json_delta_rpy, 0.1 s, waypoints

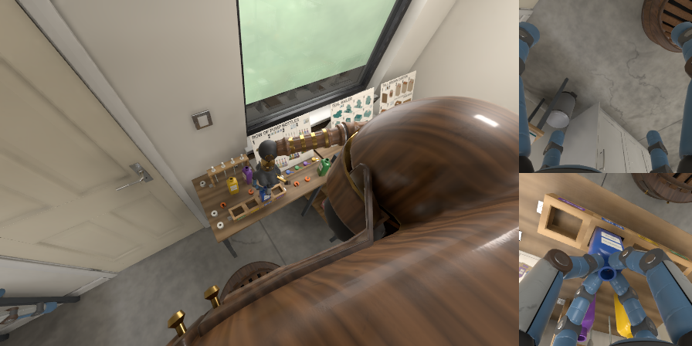R 446 -327 946, -1 2 -100, 42 91 1, 18, tips 0 -16 178, 19 0 179, 0 22 178, -18 0 178. L 366 515 1194, 0 0 -100, 0 -100 0, 195, tips 0 110 179, 110 0 179, 0 -110 179, -110 0 179. Base. Head -35 55. Camera 93 -40 1734, 47 -33 -82, -57 -82 0

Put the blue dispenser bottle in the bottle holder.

{"right": {"position": {"x": -1.0, "y": -0.2, "z": 0.1}, "grip": 0.02, "thumb": {"thumb_x": 0.0, "thumb_y": 1.5, "thumb_z": -1.0}, "index": {"index_x": -3.5, "index_y": 0.0, "index_z": -1.5}, "middle": {"middle_x": 0.0, "middle_y": -3.5, "middle_z": -1.5}, "ring": {"ring_x": 3.0, "ring_y": 0.5, "ring_z": -1.5}}, "left": {"position": {"x": -0.4, "y": -0.3, "z": 0.3}}, "base": {"forward": -0.5, "left": -0.5, "turn_left": 0.0}, "head": {"pan": 0.7, "tilt": 0.1}}
